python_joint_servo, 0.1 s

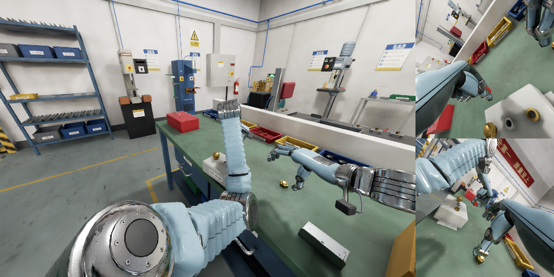R joints 115 30 -108 81 -135 -16 -115, 561 249 120, 7 35 -93, 18 92 36, 100, tips 16 31 126, 25 147 127, 6 147 127, -11 148 122, -28 151 106. L joints 61 17 49 108 -19 -110 -41, 551 465 123, -17 20 -96, -95 -30 11, 0, tips 18 -70 128, 16 -107 127, 7 -64 81, -10 -64 58, -22 -63 51. Torso joints 298. Camera 129 76 435, 50 75 -44, 83 -56 0
right.servo_j([2.010, 0.529, -1.894, 1.407, -2.358, -0.271, -2.016])
right.gripper.move(0.100)
right.move_thumb(0.016, 0.031, 0.126)
right.move_index(0.025, 0.147, 0.127)
right.move_middle(0.006, 0.147, 0.127)
right.move_ring(-0.011, 0.148, 0.122)
right.move_little(-0.028, 0.151, 0.106)
left.servo_j([1.071, 0.288, 0.860, 1.882, -0.340, -1.914, -0.709])
left.gripper.move(0.000)
left.move_thumb(0.018, -0.070, 0.128)
left.move_index(0.016, -0.107, 0.127)
left.move_middle(0.007, -0.064, 0.081)
left.move_ring(-0.010, -0.064, 0.058)
left.move_little(-0.022, -0.063, 0.051)
torso.move(0.298)

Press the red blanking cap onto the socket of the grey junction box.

right.servo_j([2.011, 0.528, -1.895, 1.406, -2.358, -0.273, -2.014])
right.move_middle(0.007, 0.147, 0.128)
right.move_ring(-0.011, 0.149, 0.122)
left.servo_j([1.139, 0.321, 0.954, 1.768, -0.265, -1.920, -0.684])
left.move_thumb(0.016, -0.078, 0.126)
left.move_index(0.018, -0.097, 0.125)
left.move_middle(0.008, -0.063, 0.076)
left.move_little(-0.021, -0.062, 0.051)
